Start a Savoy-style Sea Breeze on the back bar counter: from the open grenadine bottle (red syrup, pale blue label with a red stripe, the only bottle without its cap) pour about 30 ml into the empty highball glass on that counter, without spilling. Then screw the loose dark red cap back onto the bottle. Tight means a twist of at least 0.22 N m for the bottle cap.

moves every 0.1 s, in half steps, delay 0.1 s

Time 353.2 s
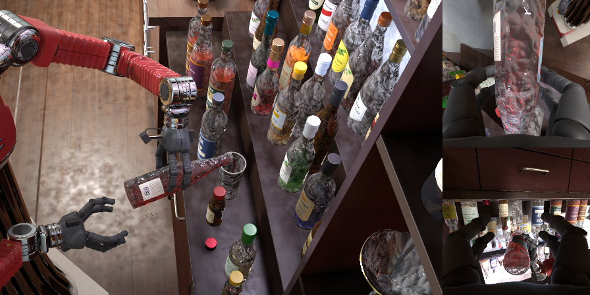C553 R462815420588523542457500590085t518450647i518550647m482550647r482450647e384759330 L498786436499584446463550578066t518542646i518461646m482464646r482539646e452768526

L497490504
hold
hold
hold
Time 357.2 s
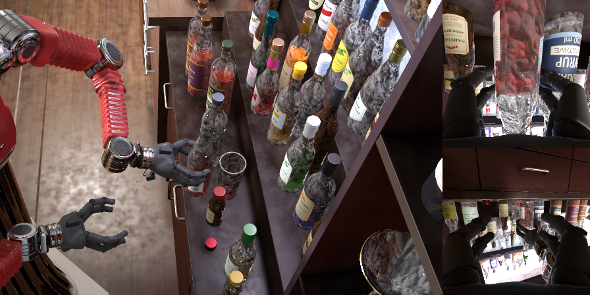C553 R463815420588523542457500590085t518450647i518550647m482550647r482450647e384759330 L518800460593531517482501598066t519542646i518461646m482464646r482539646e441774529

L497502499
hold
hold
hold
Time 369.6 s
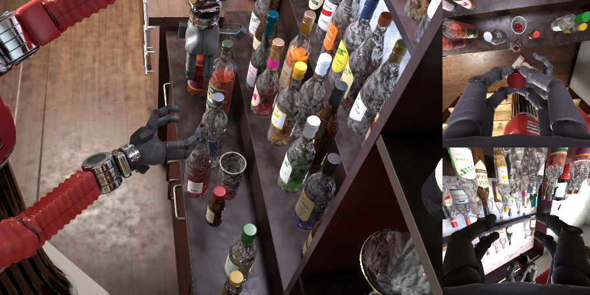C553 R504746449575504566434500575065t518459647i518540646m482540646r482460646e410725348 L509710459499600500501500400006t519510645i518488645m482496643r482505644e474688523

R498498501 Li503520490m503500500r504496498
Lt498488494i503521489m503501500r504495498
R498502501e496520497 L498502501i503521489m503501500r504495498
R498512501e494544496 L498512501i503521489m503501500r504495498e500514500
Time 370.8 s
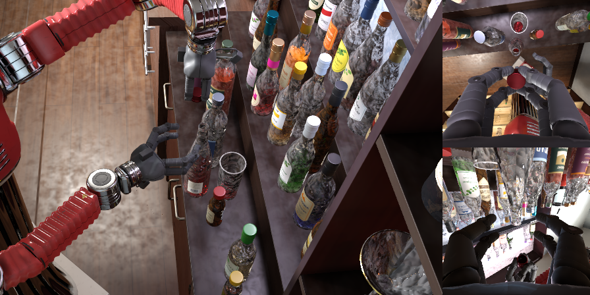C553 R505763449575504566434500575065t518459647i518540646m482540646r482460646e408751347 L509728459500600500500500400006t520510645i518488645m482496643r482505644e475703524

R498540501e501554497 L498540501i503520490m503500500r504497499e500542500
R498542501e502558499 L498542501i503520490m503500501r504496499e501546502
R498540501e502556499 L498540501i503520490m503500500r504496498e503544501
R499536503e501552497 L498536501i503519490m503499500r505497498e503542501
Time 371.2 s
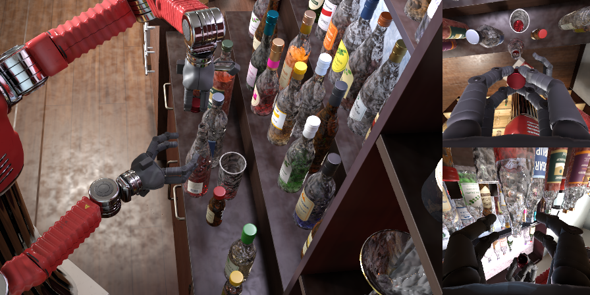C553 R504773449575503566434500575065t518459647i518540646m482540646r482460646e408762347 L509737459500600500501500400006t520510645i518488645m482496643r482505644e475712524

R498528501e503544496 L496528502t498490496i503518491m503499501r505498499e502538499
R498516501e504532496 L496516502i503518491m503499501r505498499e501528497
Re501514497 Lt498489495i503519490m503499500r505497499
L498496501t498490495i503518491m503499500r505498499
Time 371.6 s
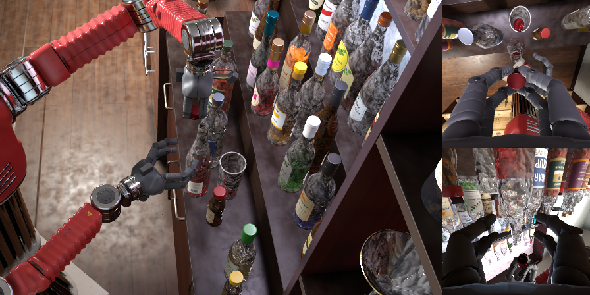C553 R505778449575504566434500575065t518459647i518540646m482540646r482460646e409771346 L509743459499600500501500400006t520511645i518488645m482496643r482506644e475720524

Li503517492m502498501r504498500
Lt498491496i503517492m502498501r504499500
Li503517492m502498501r504499499
R502500504 Li503516492m502498501r504499499
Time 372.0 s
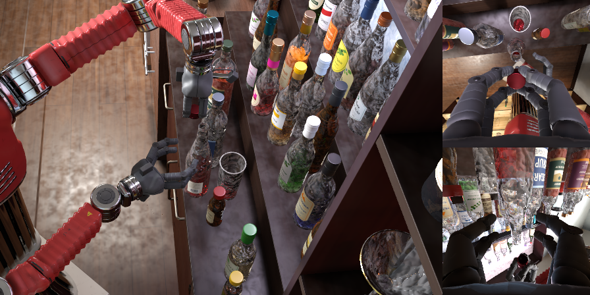C553 R504778449575504566434500575065t518459647i518540646m482540646r482460646e409772346 L509742459499600500500500400006t520511645i518488645m482496643r482505644e475720524

R504498509 Lt498492496i502516492m502497501r504499499
R514498515500498500500 Lt498491496i502516492m502497501r504499499
R525500523 Li503517492m502498501r504499499
R533502530 Lt498490495i503518491m502498501r505498499
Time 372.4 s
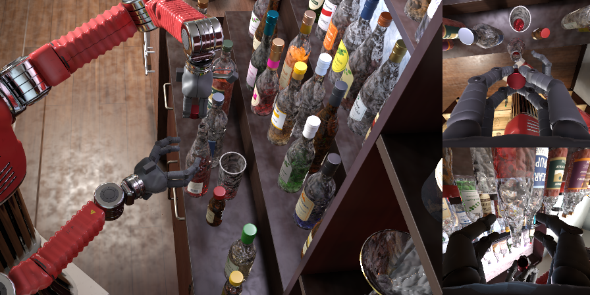C553 R507778451575503566433500575065t518459647i518540646m482540646r482460646e410772348 L509742459499600500501500400006t520511645i518488645m482496643r482506644e475720524

R535502534 Lt498489495i503518491m502499501r505497499
R530500529t500503500i500498500m500498500r500502500 Li503519491m503499501r505497499
R522500522t500507499i500491499m500491499r500509499 Li503519491m503499501r505496499
R513500512501500502500t500501500i500499500m500499500r500501500 Li503519491m503499501r505497499
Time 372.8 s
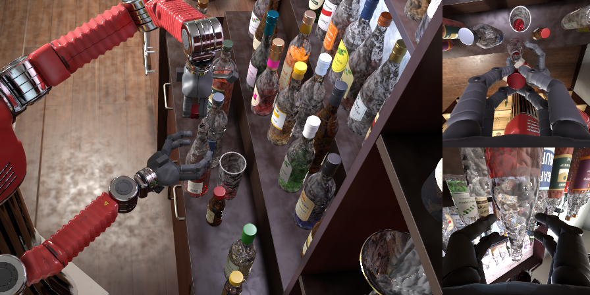C553 R514779458574504567433500575060t518462646i518538646m482538646r482462646e413772360 L509742459499600500501500400006t520511645i518488645m482496643r482506644e475720524

Rt500500501i500500501m500500501r500500501 Lt498490495i503518491m502499500r505497499
Rt500498501i500502501m500502501r500498501 Li503517492m502498501r505498499
Ri500501500r500499500 Lt498491496i503516492m502497501r504499499
Rt500503500i500496500m500496500r500504500 Li503516492m502498501r504499499
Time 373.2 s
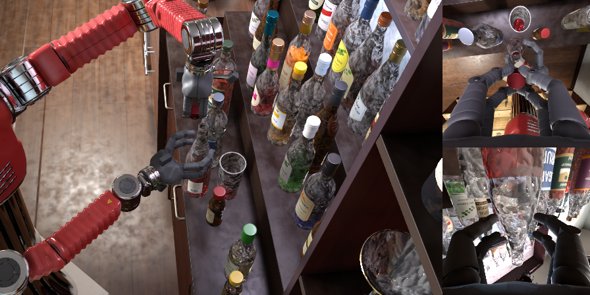C553 R515779458574504567433499574060t518462647i518538647m482538647r482462647e414772361 L509742459499600500500500400006t520510645i518488645m482496643r482505644e475720524

Rt500507500i500493500m500493500r500507500 Li503517492m502498501r504499499
Rt500510500i500490500m500490500r500510500 Li503517492m502498501r505498500
Rt500511500i500489500m500489500r500511500 Lt498490495i503518491m502498500r505498499
Rt500500499i500500499m500489499r500512499 Li503518491m502498501r505498499
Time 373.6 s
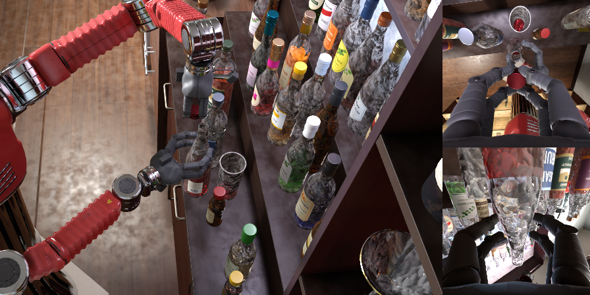C553 R515779458574504567433499575051t518467648i518534647m482530647r482470647e414772361 L509742459499600500500500400006t520511645i518488645m482496643r482506644e475720524

Rt500514496i500481495m500485495r500515495 Li503517492m502498501r505498499
Rt500528490i500461485m500469486r500530486 Li503519491m502499501r505497499
Rt500540482i500448472m500456474r500544474 Lt498489495i503519491m503500501r505497499
Ri500449474m500457476 Li503519490m503500500r505497499
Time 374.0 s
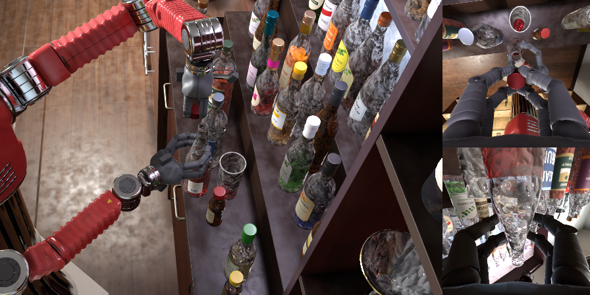C553 R515779459574504567433499575048t518468647i518532646m482524646r482476646e414772361 L509742459499600500501500400006t520510645i518488645m482496643r482506644e475720524

Rt500538483i500450474m500458476r500542476 Li503519490m503499500r505497498
Rm500459477 Lt498490496i503518491m502498501r505498499
Li503518492m502498501r505498499
Lt498490495i503518491m502499501r505498499
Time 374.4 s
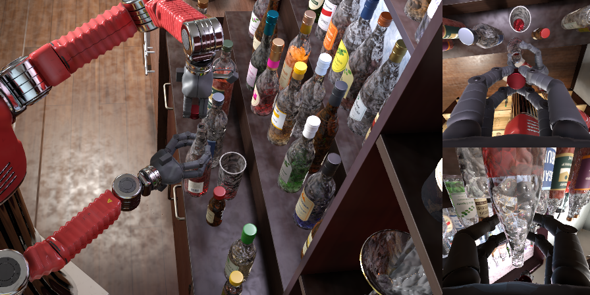C553 R515779459574504567433500574046t518469646i518531646m482523645r482477645e414772361 L509742459499600500501500400006t520511645i518488645m482496643r482506644e475720524

L501500502499498498500i503517491m502498500r505498499
L507508501499494498500t498491496i503516492m502498501r504499499
L514518502500488500500i503516492m502498501r504499499e498498501
L526532503500482500500t498490495i503519491m502499501r505497499e500500500
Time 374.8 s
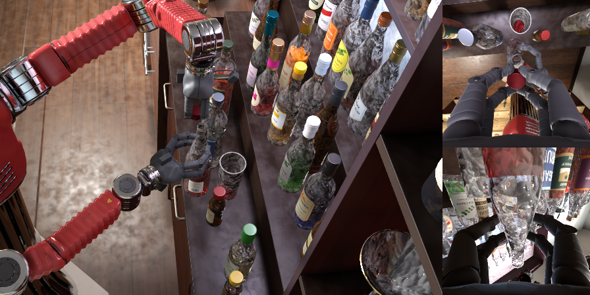C553 R515779459574504567433500574046t518469646i518531646m482523645r482477645e414772361 L510744459500600500503500400006t520511645i518488645m482496643r482506644e475720524

L528536502500480500500t498489495i503519491m503499501r505496499e501506502
L517532503i503519491m503499501r505496499
L505520502501496497500i503519491m503499501r505497499
L498510501t498490495i503518491m502499500r505498499
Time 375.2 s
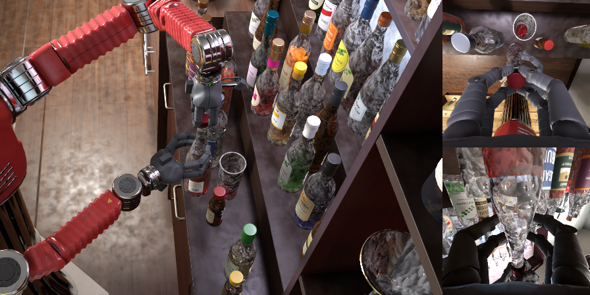C553 R515779459574504567433499574046t518469646i518531646m482523645r482477645e414772361 L515751459500600500514500401006t520510645i518488645m482496643r482505644e475721524

L498504501t498491496i503517492m502498501r505499499
Lt498492496i503516493m502497501r504499499
Li503516493m502497501r504500499
Lt498491496i503516492m502498501r504499499
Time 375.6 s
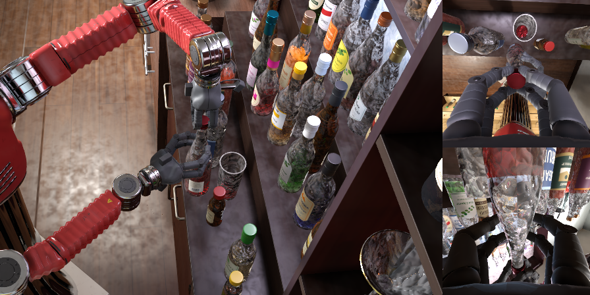C553 R515779459574504567433499574046t518469646i518531646m482523645r482477645e414772361 L515752459501600500514500401006t520511645i518488645m482496643r482506644e475722525

Lt498490495i503518491m502499501r505497499
L498498501t498488494i503520490m503501500r505495498
L498502501i503521490m503501500r505494498
L498506501i503520490m503500500r505495498
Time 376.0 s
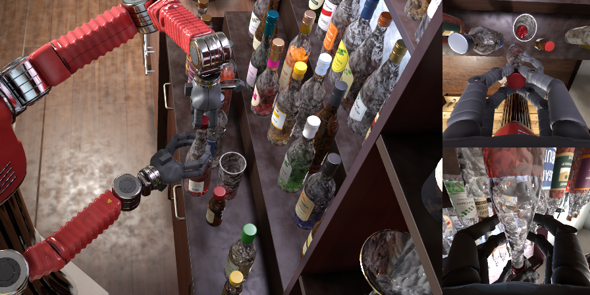C553 R515779459574504567433499574046t518469646i518531646m482523645r482477645e414772361 L515752459501600500514500401006t520510645i518488645m482496643r482505644e475722525

L498508501i503520490m503500500r505495498
L498508501i503520490m503500500r505496498
R498498501500500500500 L498496501i503520490m503500500r505497498
L500496500i503520490m503501500r505496499
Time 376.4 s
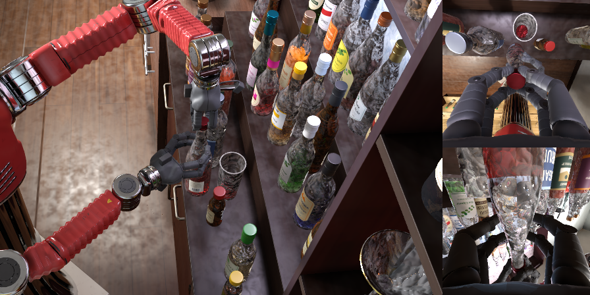C553 R515779459574503567433500574046t518469646i518531646m482523645r482477645e414772361 L515754459501600500514500401006t520510645i518488645m482496643r482505644e475723525

Li503521490m503501500r505496499
Li503521490m503501500r505496499
Li503521489m503501500r505496498
Li503521489m503501500r505496498
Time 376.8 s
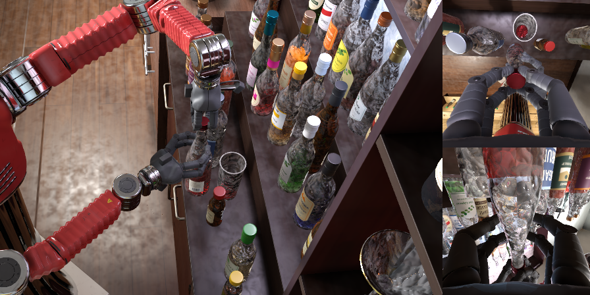C553 R515779459574503567433500574046t518469646i518531646m482523645r482477645e414772361 L515753459501600500514500401006t520510645i518488645m482496644r482505644e475723525

L498498501500502500500i503520490m503500500r506497498
L500500500500516500500t498490495i503520490m503500500r505497498
L500500500500528500500i503520490m503500500r505497498
L501502502500534500500i503520490m503500500r506497499
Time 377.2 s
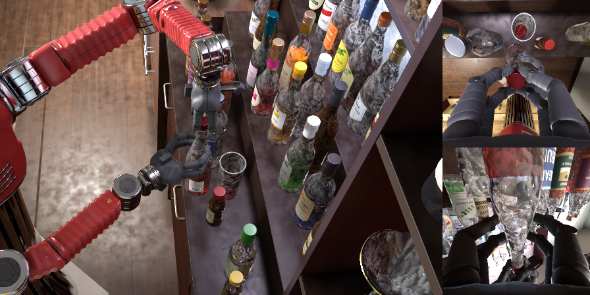C553 R515779459574503567433499574046t518469646i518531646m482523645r482477645e414772361 L515754459501600500504500400006t520510645i518488645m482496643r482505644e475723525

Rm500459479r500541477 L501502502500530500500t497488495i503522489m503501500r506495498
L500502500500504500500t497487494i503523488m503502500r506494498
L497498499500478500500i503523487m503502499r506494497
L493498499500466500500i503522488m503501499r506495498
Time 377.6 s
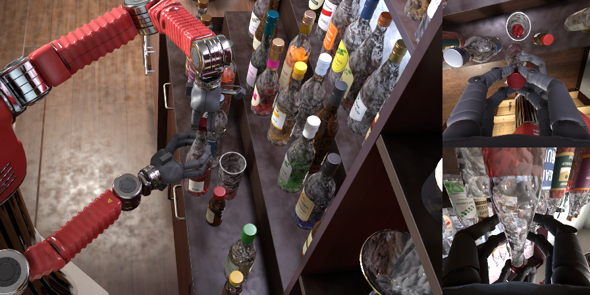C553 R515779459574503567433499574046t518469646i518531646m482523645r482477645e414772361 L515754459501600500496500400006t519511645i518489645m482496644r482505644e475724525

L492500502500472500500t498488494i503521489m503501499r506496498
L496502504500498500500t498489495i503520490m503500500r506497499
L501502506500522500500i503519490m503500500r505497498
L502502504500534500500i503519490m503500500r505497498
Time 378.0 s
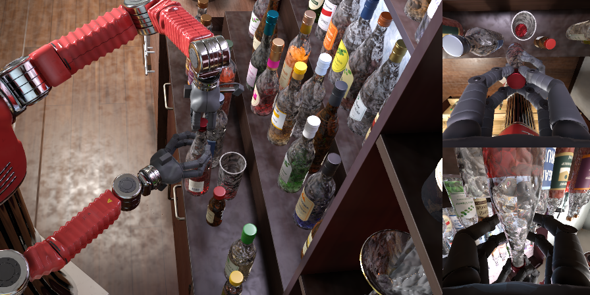C553 R515779459574503567433500574046t518469646i518531646m482523645r482477645e414772361 L514755459500600500506500400006t519511645i518489645m482496643r482505644e475724526

L503502501500528500500i503519490m503500500r505497498
L500502500500504500500i503520490m503500501r506496499
L497500499500478500500t498488494i503521489m503500500r506496498
L496502500500466500500i503521489m503501500r506495498
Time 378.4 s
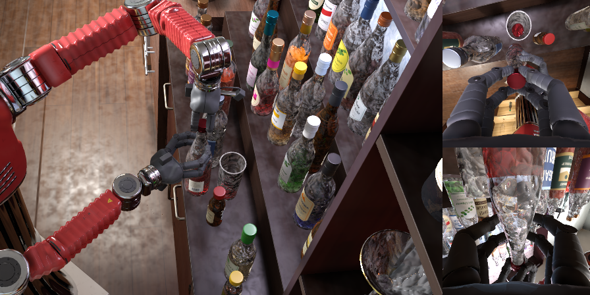C553 R515779459574503567433500574046t518469646i518531646m482523645r482477645e414772361 L515756459500600500496500400006t519511645i518489645m482496643r482506644e475725526

L498502501500468500500i503521489m503500500r506496498
L498500501500480500500i503520490m503500500r506496499
Lt498489495i503519490m503500500r506497498
Li503520490m503500500r506497498
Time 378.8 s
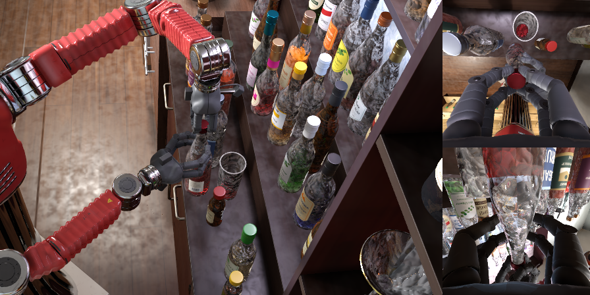C553 R515779459574503567433500574046t518469646i518531646m482523645r482477645e414772361 L515756459500600500514500401006t519511645i518489645m482496643r482505644e475725526

Li503519490m503500500r505497498
L499498503500506500500i503520490m503500500r506496499
L498498501500534500500t497488494i503520489m503500500r506496498
L498500501500562500500i503521489m503500500r506495498
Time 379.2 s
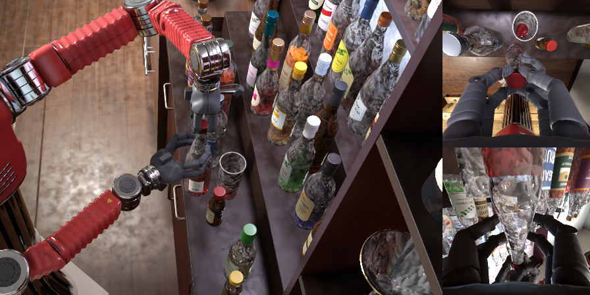C553 R515779459574503567433500574046t518469646i518531646m482523645r482477645e414772361 L515756459500600500505500400006t519511645i518489645m482496643r482506644e475725526

L498502501500576500500i503521489m503500500r506496498
L498502501500578500500t498488494i503521489m503500500r506495498
L498502501500578500500t498487494i503521489m503501500r506495498
L498502501500578500500i503521489m503501500r506495498
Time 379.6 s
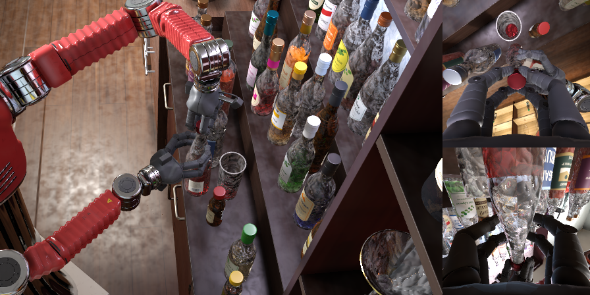C553 R515779459574503567433500574046t518469646i518531646m482523645r482477645e414772361 L515757459501600500458500409006t519511645i518489645m482496643r482506644e476726526

L498502501500578500500i503522489m503501500r506494498
L498502501501578502500i503521489m503500500r506495498
L497500499501578502500i503521489m503500500r506495498
L497500499500580500500t498488494i503520489m503500500r506495497
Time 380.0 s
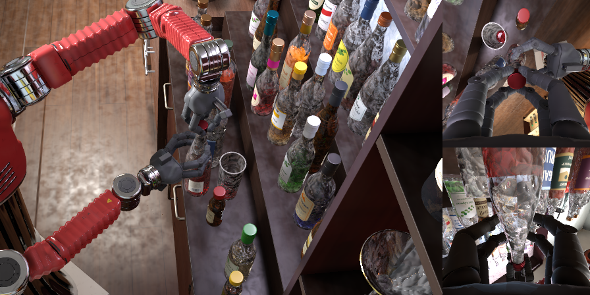C553 R515779459574503567433500574046t518469646i518531646m482523645r482477645e414772361 L515757460501600501416501446006t519511645i518489645m482496643r482506644e476727526

L498502501498580501500i503520489m503500500r506496498
L498502501499580503500i503520489m503500500r506496498
L498500501501576502500t498487494i503521489m503501500r506495498
L497500499500578500500t497486493i503524488m503502500r506493497
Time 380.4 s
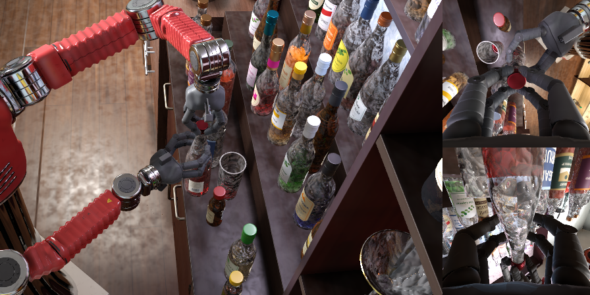C553 R515779459574503567433500574046t518469646i518531646m482523645r482477645e414772361 L515757460501600500400501500007t519511645i518488645m482496643r482506644e477729525

L496500500500578500500i503524487m503503499r506492496
L496502500501580502500i503524487m503503499r506493497
L497502499501580502500i504524487m503503499r506494497
L497502499499580503500i504523487m503503499r506494497
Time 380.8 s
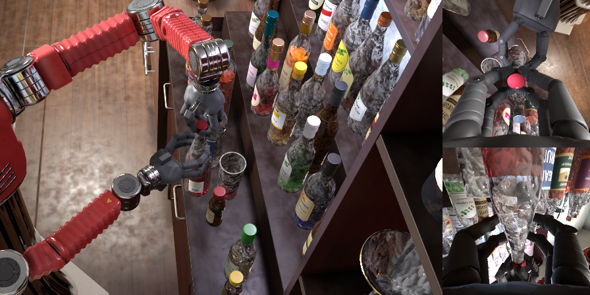C553 R515779459574503567433500574046t518469646i518531646m482523645r482477645e414772361 L515757459501600501416501554006t519510645i518488645m482496643r482505644e477729525

L496500502499576503500i504523487m503502499r506494497
L496500502501578502500i504523487m503503499r507495497
L496502500501578502500i504524487m503503500r507494498
Ri499450473m499459479r499540478 L496500500501580502500t498486493i504525487m503503500r507494498
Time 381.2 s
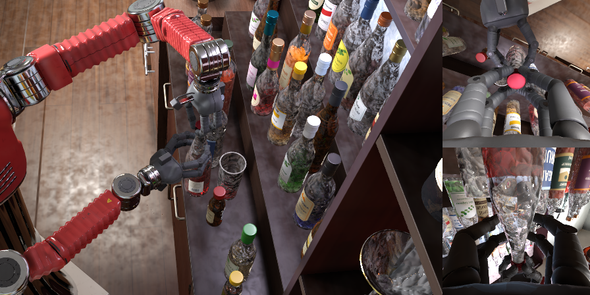C553 R515779459574503567433500574046t518469646i518532646m482524645r482478645e414772361 L515757459501600500457500590006t519510645i518488645m482496643r482505644e477731525

L496502502501578502500t497485492i504525486m503504499r507493497
L496502502501578502500i504525486m503503499r507493497
L496502502501580502500t498486493i504524487m503502499r507494497
L496500500501580502500t498487494i504523488m503502500r506495498
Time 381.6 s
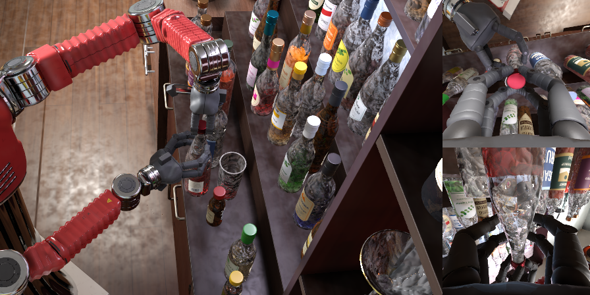C553 R515779459574503567433500574046t518469646i518532646m482524645r482478645e414772361 L515757459502600500513500599006t519510645i518488645m482496643r482505644e478731525

L496500502502578504500i504523488m503502500r506495498
L496502502501578502500i504523488m503502500r506495498
L496502502501578502500t498488494i503522489m503501500r506495498
L496502502503576501500i503521489m503500500r506496498
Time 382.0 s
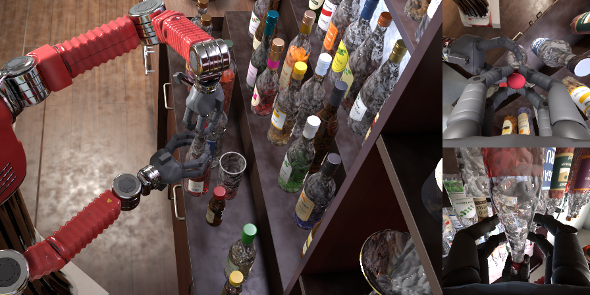C553 R515779459574503567433500574046t518469646i518532646m482524645r482478645e414772361 L515757459501600499564500577006t519510645i518488645m482496643r482505644e478732525

L496502502503578501500t498489495i503520490m503500500r506497498
L496500502503580501500i503520490m502500500r506497498
L496500502501578502500i503520490m503500500r506496498
L498502501501578502500t497488494i503521489m503500500r506495498
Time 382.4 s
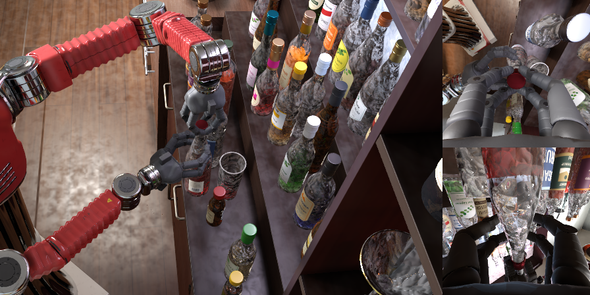C553 R515779459574503567433500574046t518469646i518532646m482524645r482478645e414772361 L515758459501600500597499524006t520510645i518488645m482497643r482506644e478733524

L498500501500580500500i503521489m503499501r506494498
L496500502502580499500i503521490m503498501r506494498
L496500502502578499500t499492496i500518493m500506495r500489494
L496500502500578500500t498493497i500516493m500504496r500489494
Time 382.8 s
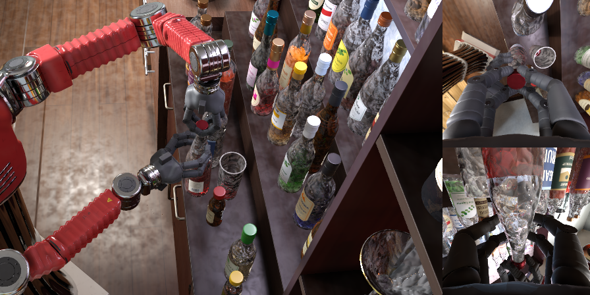C553 R515779459575503566434500575047t518469646i518532646m482524645r482478645e414772361 L515758459501600500595499469004t521508644i518488645m482500642r482508644e479734524

R498498501500500500500 L498496501500476500500t498492497i500518493m500505497r500487494
hold
hold
Lt497491496i500518493m500506497r500487494
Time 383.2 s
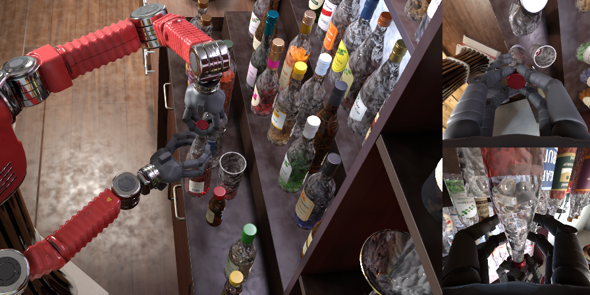C553 R515779459575503566434501575046t518469646i518531646m482524645r482478645e414772362 L515758459501600501598499479003t521508644i518489645m482499642r482507644e479735524

hold
Rt500522493i499469489m499475491r499524490 Lt498493497i500516493m500504498r500488495
Rt500502500i500497500m500497500r500503500 L498498501t498501499i500506497m500495501r500498498
Rt500499500i500500501m500500501r500500501 Lt498511501i500493500m500482504r500511501
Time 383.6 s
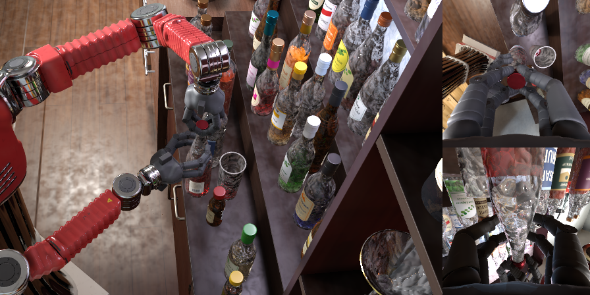C553 R515779459575503567433501575048t518468646i518532646m482524646r482476646e414772361 L515758459501600501598499479004t521509645i518489646m482499642r482507645e479734523

Rm500501500r500500499 Lt498515502i500487501m500477505r500516502
Ri500500499r500500499 Lt498515502i500487501m500474505r500518502
Rt500501500i500500499m500500499r500500499 Lt498510501m500483503r500510501
Rt500497500i500504500m500503500r500497500 Lt499503500i500497500m500495501r500504501
